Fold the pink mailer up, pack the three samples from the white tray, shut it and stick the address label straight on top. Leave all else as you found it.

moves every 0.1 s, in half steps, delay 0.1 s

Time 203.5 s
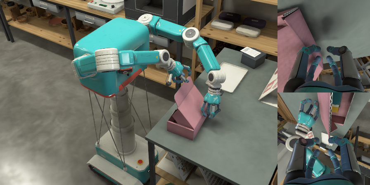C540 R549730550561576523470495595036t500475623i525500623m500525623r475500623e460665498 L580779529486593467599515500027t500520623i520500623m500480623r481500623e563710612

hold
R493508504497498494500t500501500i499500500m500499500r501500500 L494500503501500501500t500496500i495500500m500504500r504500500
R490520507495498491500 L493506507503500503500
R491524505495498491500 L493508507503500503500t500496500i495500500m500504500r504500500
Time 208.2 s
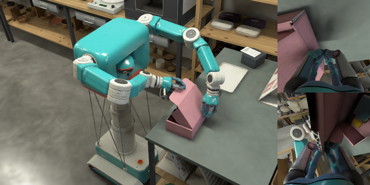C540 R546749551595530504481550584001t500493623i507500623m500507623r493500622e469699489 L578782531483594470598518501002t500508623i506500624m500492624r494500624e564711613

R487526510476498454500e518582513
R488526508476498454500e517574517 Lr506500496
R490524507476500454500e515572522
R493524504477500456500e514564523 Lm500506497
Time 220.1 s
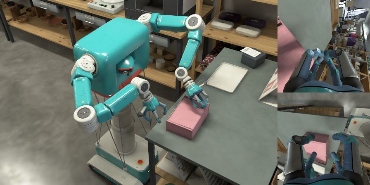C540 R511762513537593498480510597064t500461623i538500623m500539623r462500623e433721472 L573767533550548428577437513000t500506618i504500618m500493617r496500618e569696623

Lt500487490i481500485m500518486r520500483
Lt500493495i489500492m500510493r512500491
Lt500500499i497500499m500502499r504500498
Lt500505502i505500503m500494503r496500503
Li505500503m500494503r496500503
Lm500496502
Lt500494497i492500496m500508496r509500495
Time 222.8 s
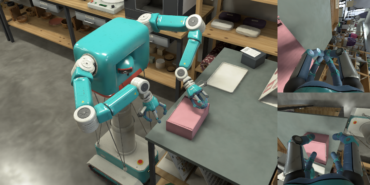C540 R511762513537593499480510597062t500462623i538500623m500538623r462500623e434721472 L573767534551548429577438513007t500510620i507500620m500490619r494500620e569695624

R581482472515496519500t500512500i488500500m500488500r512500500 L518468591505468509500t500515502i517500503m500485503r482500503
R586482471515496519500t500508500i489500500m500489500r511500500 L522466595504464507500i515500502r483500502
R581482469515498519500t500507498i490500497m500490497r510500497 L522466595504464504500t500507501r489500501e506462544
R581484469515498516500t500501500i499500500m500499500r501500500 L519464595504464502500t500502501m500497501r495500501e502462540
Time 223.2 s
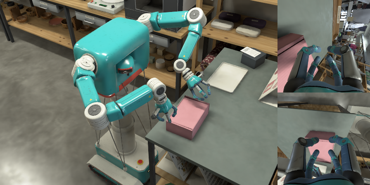C540 R526760507526596509477497597037t500475623i526500623m500526623r474500623e446720476 L577762551562553442576441527033t500524622i521500623m500477622r479500623e571689632

R577500468511498512500t500505499i493500498m500493498r507500498 L519468595503464500500i501500500m500500501r499500500e505470543
R570520464506500506500t500516493i478500489m500478489r522500489 L523470597500466500500t500499500e506476550
R544522474501500501500t500501501i499500501m500499501r501500501 L529476594499472499500t500499500m500501500r501500500e507480557
R517510489t500496502 L536480593500480497500r501500500
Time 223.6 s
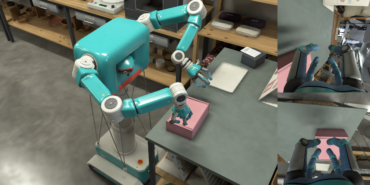C540 R544761499516597518476486596010t500487619i510500618m500511618r490500618e465719485 L583755574575554462566441546038t500526623i525500623m500475623r475500623e573681645

L543486592500488497500i499500500m500501500
R497498500i506500502r494500502 L550492590t500499501
L553498588m500501500r501500500
L553498588
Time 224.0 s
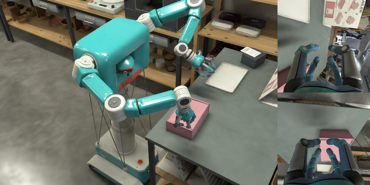C540 R545762499516597518476487596026t500480623i519500623m500520623r481500623e465719485 L592753592578553467562440551036t500525623i524500623m500475623r475500624e574680661

L552498589t500499500
L552500589e473520617
L552502589499502499500
L552506589497502497500e458532609
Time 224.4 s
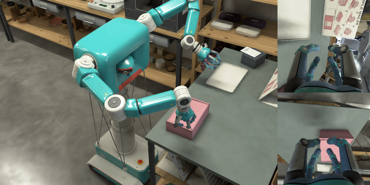C540 R545762499516597518476487596027t500479623i521500623m500520623r479500623e465719485 L605753613578553467562440551035t500524623i524500623m500476623r476500623e568684693

L552510589497504494500e452532598
L554512589495506491500
L553514588493508490500
L550516588493506490500
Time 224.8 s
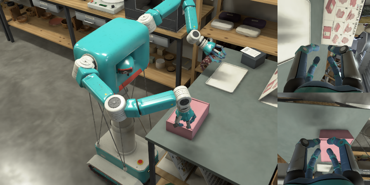C540 R545762499516597518476487596027t500479623i521500623m500520623r479500623e465720485 L615755630579549463561439551035t500524623i524500623m500476623r476500623e560689708

L550516588495506491500
L550516588493506490500
L552516589495506489500
L550516588495508489500
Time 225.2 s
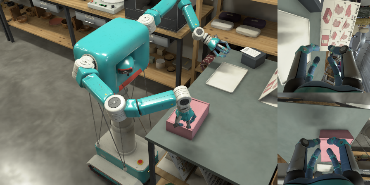C540 R545762499516597518476487596027t500479623i521500623m500520623r479500623e465719485 L628760651581540457558437551035t500524623i524500623m500476623r476500623e551692718

L552516586493508490500
L550516585493506490500
L550516585493506490500
L549518586493506490500
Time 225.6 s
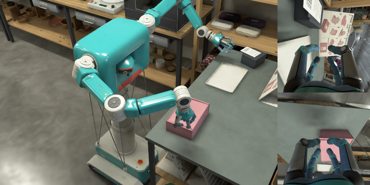C540 R545762499516597518476487596027t500479623i521500623m500520623r479500623e465719485 L640764670582531452555434551035t500524623i524500623m500476623r476500623e552695718

L550518585493506490500
L550518585495506489500
L548520582495506489500
L546526578495504491500
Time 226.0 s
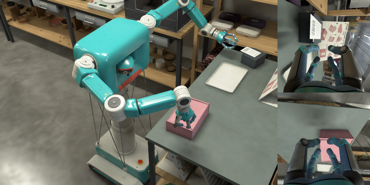C540 R545762499516597518476487596027t500479623i521500623m500520623r479500623e465719485 L651768689582523447552431551035t500524623i524500623m500476623r476500623e560704712

L537546550496502493500
L524568519
L511558503497500497500
L503524500
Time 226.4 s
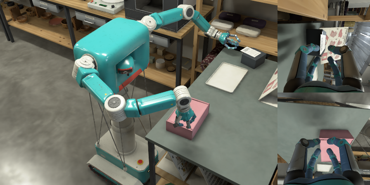C540 R545762499516597518476487596027t500479623i521500623m500520623r479500623e465719485 L658778698581518444551431551035t500524623i524500623m500476623r476500623e565719706

hold
hold
L511496497500496500500
L524496494500494500500
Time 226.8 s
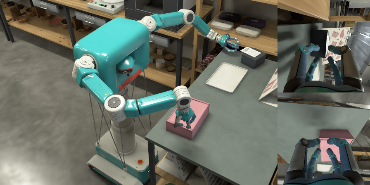C540 R545762499516597518476487596027t500479623i521500623m500520623r479500623e465719485 L658781698581517445550431552035t500524623i524500623m500476623r476500623e566724704

L526496486500494500500
L522496482
L519496479
L518498478
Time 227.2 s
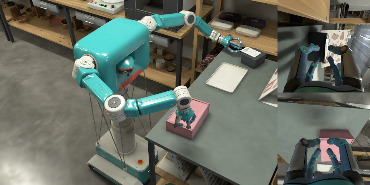C540 R545762499516597518476487596027t500479623i521500623m500520623r479500623e465719485 L664781694583517447548431554035t500524623i524500623m500476623r476500623e568726701

L518498478
L515498481
L507496487
hold
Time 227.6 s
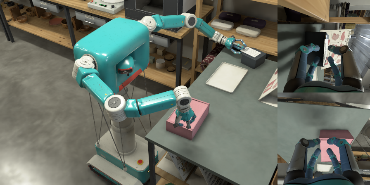C540 R545762499516597518476487596027t500479623i521500623m500520623r479500623e465719485 L667781690583517447548431554035t500524623i524500623m500476623r476500623e569728699

hold
hold
Lt500495500i496500500m500505500r505500500
Lt500494500i495500500r506500500
Lt500494500i495500500m500505500r506500500
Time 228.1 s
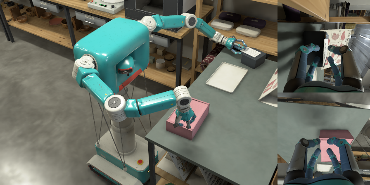C540 R545762499516597518476487596027t500479623i521500623m500520623r479500623e465719485 L667781690583517447548431554033t500523623i523500623m500477623r477500624e569728698

Lt500494500i495500500m500506500r506500500
Lt500494500i495500500m500506500r506500500
Lt500494500i495500500m500506500r506500500
Lt500494500i495500500m500506500r506500500
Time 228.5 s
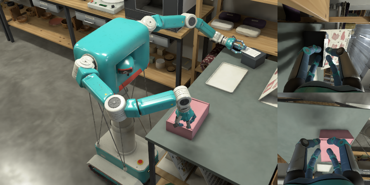C540 R545762499516597518476487596027t500479623i521500623m500520623r479500623e465719485 L667781690583517447548431554018t500515624i518500623m500483624r484500624e569728698

Lt500494500i495500500m500506500r507500500
Lt500494500i494500500m500506500r507500500
L500498500t500499499i494500499m500506499r507500499
Li494500500m500507499r507500499
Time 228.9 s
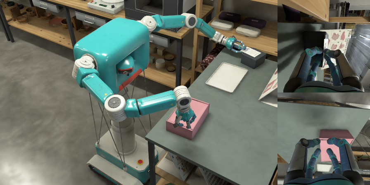C540 R545762499516597518476487596027t500479623i521500623m500520623r479500623e465719485 L667781690583517447548431554006t500509624i512500624m500490624r490500624e569728698

Li494500500m500505500r502500499
Lm500501499
Lt500492496i489500493m500512493r514500492
Lt500480487i472500477m500530476r532500475
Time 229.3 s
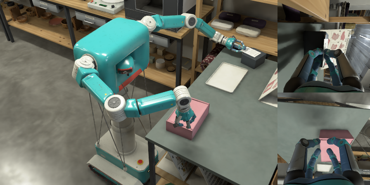C540 R545762499516597518476487596027t500479623i521500623m500520623r479500623e465719485 L667781690583517447548431554004t500509623i508500625m500492625r492500625e569728698

L499498501t500471475i462500457m500540457r542500455
Lt500471473i460500453m500541452r544500448
Lt500472475i462500455r543500449
Lm500540454r542500451
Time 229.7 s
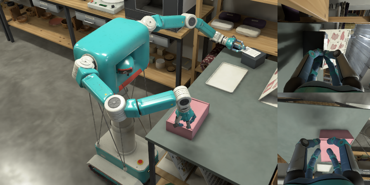C540 R545762498516597518476487596027t500479623i521500623m500520623r479500623e465719485 L668780689583517447548431554000t500505621i505500622m500495623r494500624e569728698

Lt500473476i462500456
hold
L496502504
L493496510
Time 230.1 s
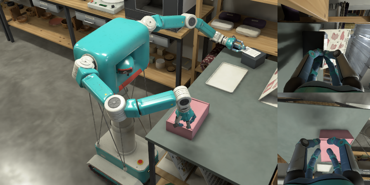C540 R545762498516597518476487596027t500479623i521500623m500520623r479500623e465719485 L668780689583516447548431554000t500505621i505500622m500495623r494500624e569728698

L487488515
L481478524m500540453r542500450
L480468528
L484462521t500477482i466500466m500536463r538500461
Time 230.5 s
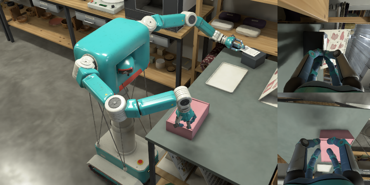C540 R545762499516597518476487596027t500479623i521500623m500520623r479500623e465720485 L666778692583517447548431554000t500505621i505500622m500495623r495500623e568724701

L487460515t500481486i470499473m500533470r534499469
L490472510i470499472
Li469499472m500533469r535499468
hold
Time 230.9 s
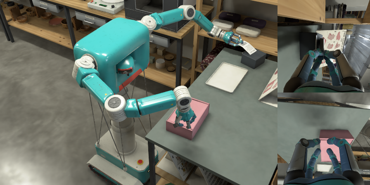C540 R545762499516597518476487596027t500479623i521500623m500520623r479500623e465719485 L663772695583517447548431554000t500505621i506500622m500495623r494500624e566716705

hold
L490458496
L476422487501498501500
L461428465504496504500t500479484i468499469m500535466r536499465
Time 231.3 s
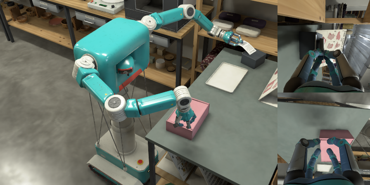C540 R545762499516597518476487596027t500479623i521500623m500520623r479500623e465720485 L663769695583517447549431554000t500505621i506500622m500495623r494500624e565713707

L449458441504496507500t500481486i469499472m500533469r535499468
L444478424504496510500i469499472r535499468
L441486415505496511500i469499472r535499468
L438486412505496511500i469499472r535499468
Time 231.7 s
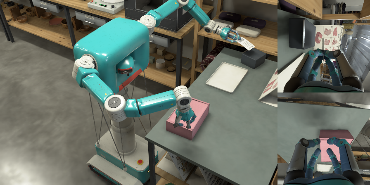C540 R545762499516597518476487596027t500479623i521500623m500520623r479500623e465719485 L653759683584523451550432553000t500505621i506500622m500495623r494500624e555697716

L440488414505496511500i469499472r535499468
L441488415505494511500i469499472r535499468
L441488418507494510500i469499472m500533468r535499468
L440490416507494510500i469499472r535499468
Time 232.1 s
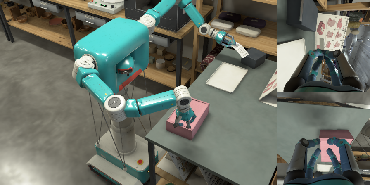C540 R545762499516597518476487596027t500479623i521500623m500520623r479500623e465719485 L640757664583532455554435553000t500505621i506500622m500495623r494500624e550693719

L441490418507494510500i469499472r535499468
L441490415507494513500i469499472r535499468e523494478
L440490416507494513500i469499472r535499468e532492467
L438488415507492510500i469499472r535499467
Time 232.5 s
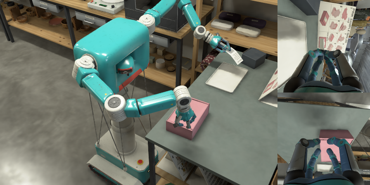C540 R545762499516597518476487596027t500479623i521500623m500520623r479500623e465719485 L625755643582542461558438553000t500505621i506500622m500495623r494500623e554691715

L440490416507492510500i469499472r535499467
L441490415507494510500i469498472r535499468
L441490415505494509500i469498472r535498468
L440490414503494506500t500481487i469498472r535498468e553490408
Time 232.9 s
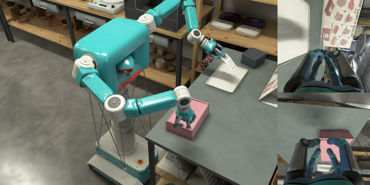C540 R545762499516597518476487596027t500479623i521500623m500520623r479500623e465719485 L612753624580550467560439552000t500505621i506500622m500495623r494500623e565690701

L441494412501496504500i469498472r535498468
L443494411i469498472r535498468
L444496412t500481486i469498472r535498468
L444496412i469498472r535498468e527500383
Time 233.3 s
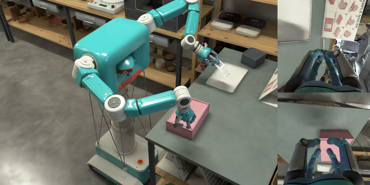C540 R545762499516597518476487596027t500479623i521500623m500520623r479500623e465719485 L600753605579553470560440553000t500506622i506500622m500495623r494500624e575689679

L443496411i469498472r535498468
L440496411i469498472r535498467
L438500415499498499500i469498472r535498467
L437502419497496494500i469498472r535498467
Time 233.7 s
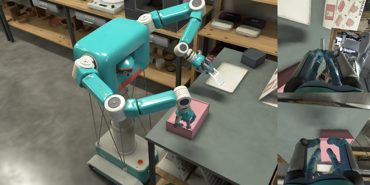C540 R545762498516597517476487596027t500479623i521500623m500520623r479500623e465719485 L587753586579553470560440553000t500505622i506500622m500495623r494500623e577691653

L431506422497496491500i469498472m499534467r535498467e480522375
L425508427496494487500i469498472r535498467e466526372
L421510432495492483500i469498472r535498467e451526367
L418512432495492483500i469498472r535498467e430510365
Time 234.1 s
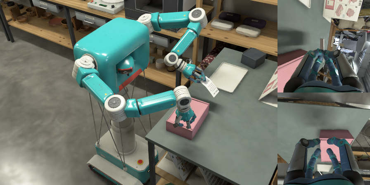C540 R545762499516597517476487596027t500479623i521500623m500520623r479500623e465720485 L575754571583548472554438556000t500505622i506500622m500495623r494500623e573695632

L420512430493492481500i469498472r535498467e417510375
L421514434495492483500i470498472r535498467
L424516437496494484500i470498472r535498467
L432520446496496487500i470498472r535498467
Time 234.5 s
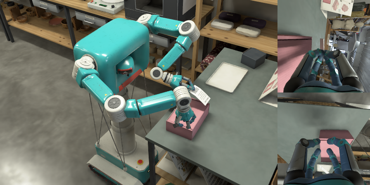C540 R545762498516597518476487596027t500479623i521500623m500520623r479500623e465720485 L558758556591535477542434562000t500505622i506500622m500495623r494500623e557699606

L442524456496496490500i469498473r535498468
L456528468i470498473m499534467r535498468
L467532477t500481487i470498473m499534467r535498468
L480520488i470498473m499534467r535498468
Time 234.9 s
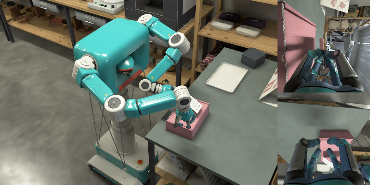C540 R545762498516597518476487596027t500479623i521500623m500520623r479500623e465720485 L545764545594528479535432565000t500505622i506500622m500495623r494500624e541711593

L492506497i470498473m499534467r535498468
Li470498473m499534467r535498468
Li470498473m499534467r535498468
R501498504499500501500 Li470498473m499534467r535498468
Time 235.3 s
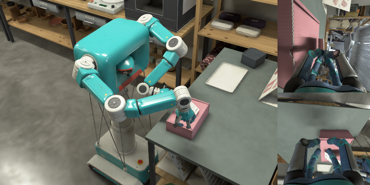C540 R545762499516597518476487596027t500479623i521500623m500520623r479500623e465720485 L543766544594528479535432565000t500506622i506500622m500495623r494500624e540712592

R516500534494500506500 L500502500503502497500i470498473m499534467r535498468
R535504572488500511500 L503510500506504494500i470498473m499534467r535498468e497512500
R544508590483500514500 L504514502507506496500i470497473r535498468e503520503
R544508590483500514500 L504514502507504496500i470497473r535498468e503520503
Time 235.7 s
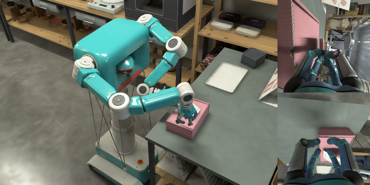C540 R549763506512598514476489597027t500479623i521500623m500520623r479500623e471719490 L544767543594527478534430562000t500506622i506500622m500495623r494500624e540713592

R539512584484500512500 L500514500i470497473r535498468e501518501
R536512579487500510500 L499512499501502499500i470497473r535498468
R528520564490502507500 L499512501i470497473r535498468
R519526549493500504500 L499512501i470497473m499534466r535498468
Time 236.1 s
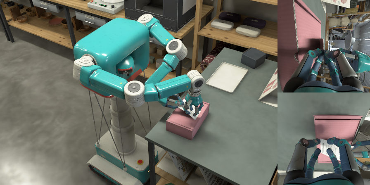C540 R558766524502600503477498597027t500479623i521500623m500520623r479500623e486717507 L544771543594526477535427559000t500506622i506500622m500495623r494500624e540716592

R509532533 Li470497473m499534466r535497468
R505532523500500500500 Li470497473m499534466r535497468
R502528514 L499498501i470497473m499534466r535497468
R500524508 Li470497473m499534466r535497468
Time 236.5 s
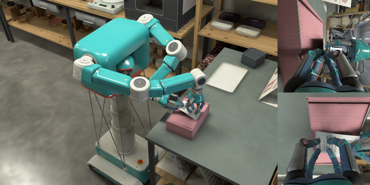C540 R561774533500600500477500597027t500479623i521500623m500520623r479500623e490720517 L544773543594526477535427559000t500506622i506500622m500495623r494500624e540718592

R499520501 Li470497473m499534466r535497468
R499518501 Li470497473m499534466r535497468
R500516503 Li470497473m499534466r535497468
R499514501 Li470497473m499534466r535497468
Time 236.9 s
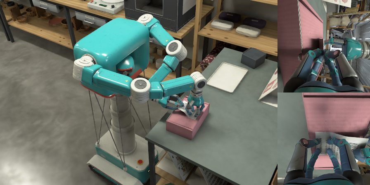C540 R561779533500600500477500597027t500479623i521500623m500520623r479500623e490722517 L544773543594526477535427559000t500506622i506500622m500495623r494500624e540718592

R499516501r499500501 Lt500480485i468497471m499536463r537498465
Rm500502501 Lt500477482i465498465m499538457r539498459
Lt500475479i463498460m500540451r541498453
Rt500500501i500500501 Lt500474477i462498457m500540449r542498450
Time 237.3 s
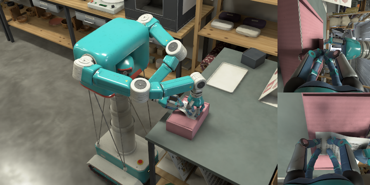C540 R561779533501600499477501597026t500479623i521500623m500520622r480500622e490722517 L544773543594526477535427559000t500505622i505500622m500495623r495500623e540718592

Rr498500502 Li462498457r542498450
Rm500503502 Li462498457r542498451
Lt500479483i467498468m500537461r537499463
L499494501t500491495i485499490m500518488r517499489
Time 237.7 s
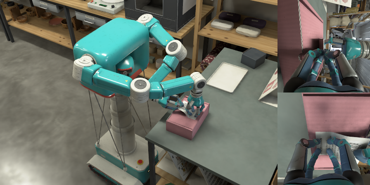C540 R561779533501600499477501597026t500480623i521500623m500520623r480500623e490722517 L544773543594526477535427559000t500505621i505500622m500495623r495500623e540718592

Rr497500502 Lt500501500i501500500m500499500r499500500
Rm500504502 L499492501t500502500i502500500m500498500r498500500
Lt500503499i502500499m500497499r498500499
Rt500499500 Lt500503499i503500499m500497499r497500499
